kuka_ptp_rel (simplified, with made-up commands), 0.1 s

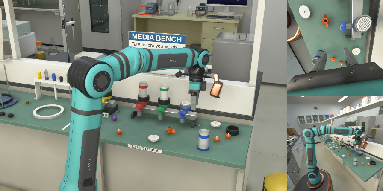R joints 27 6 94 0 80 60, 644 -301 152, 0 1 -100, 100 4 0, 54. Camera -781 -561 796, 87 31 -38, 33 -94 -1

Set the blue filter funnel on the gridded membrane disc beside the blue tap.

PTP_REL {A1 2.04, A2 -0.98, A3 1.60, A4 0.09, A5 -0.63, A6 -0.08}
